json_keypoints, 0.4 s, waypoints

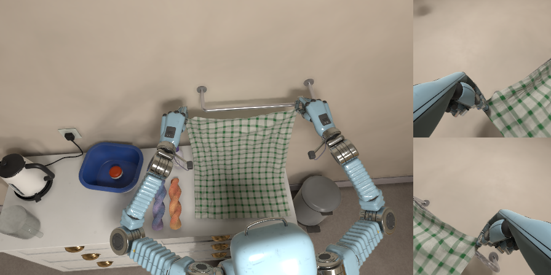R 620 -224 1295, 58 20 -79, 76 21 61, 0, tips 19 83 125, 19 94 128, 6 69 79, -10 65 58, -22 62 51. L 622 208 1284, 57 -21 -79, -76 21 -61, 0, tips 17 -79 126, 18 -94 128, 7 -71 80, -9 -65 57, -22 -62 51. Camera -44 156 2232, 52 -2 -86, -7 -100 -2
{"right": {"points": [550.9, -248.1, 1389.5, 612.5, -225.6, 1288.5, 627.8, -221.5, 1300.7], "thumb": [18.7, 83.1, 125.2], "index": [18.8, 93.5, 128.3], "middle": [6.4, 68.5, 79.1], "ring": [-9.5, 64.6, 57.7], "little": [-21.9, 62.2, 51.0]}, "left": {"points": [552.9, 233.9, 1378.4, 614.3, 210.4, 1277.5, 629.6, 206.2, 1289.7], "thumb": [17.4, -78.8, 126.5], "index": [18.1, -94.2, 128.0], "middle": [6.7, -71.4, 79.7], "ring": [-9.5, -64.9, 57.5], "little": [-21.5, -62.3, 50.7]}}

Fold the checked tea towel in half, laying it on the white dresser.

{"right": {"points": [548.6, -247.9, 1367.3, 612.5, -225.7, 1267.6, 628.0, -221.6, 1280.6], "thumb": [17.9, 101.6, 116.7], "index": [22.3, 70.2, 118.5], "middle": [7.4, 67.8, 75.0], "ring": [-9.7, 64.6, 58.0], "little": [-21.2, 62.2, 51.2]}, "left": {"points": [551.4, 233.3, 1358.1, 614.4, 210.3, 1258.1, 629.5, 206.2, 1270.5], "thumb": [18.4, -97.7, 118.9], "index": [22.5, -73.1, 119.2], "middle": [7.4, -70.5, 75.8], "ring": [-9.7, -65.3, 57.4], "little": [-21.3, -62.2, 51.1]}}
